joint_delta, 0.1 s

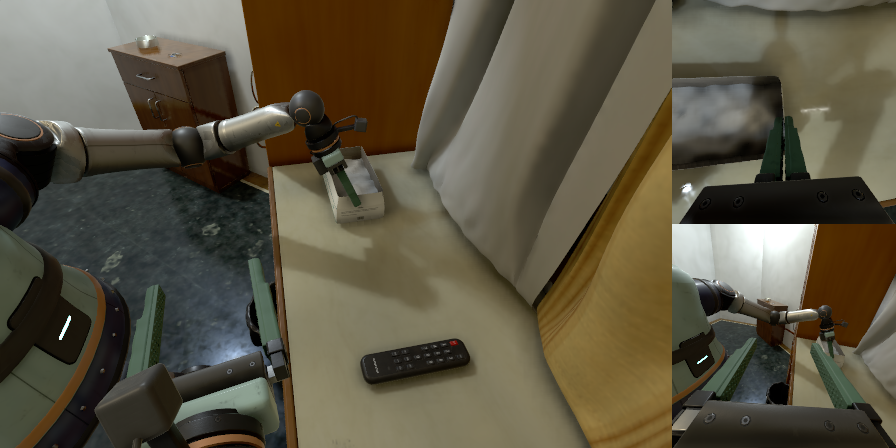R joints 36 33 -7 114 -58 80 -40, 360 -86 288, -12 99 -8, 99 13 4, 80. L joints 56 42 -37 81 -122 87 23, 594 304 63, 40 -14 -91, 0 -99 15, 2. Torso joints 221. Camera 444 -310 541, 13 74 -66, 98 -18 -2

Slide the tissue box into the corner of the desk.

L547469490380496474427498
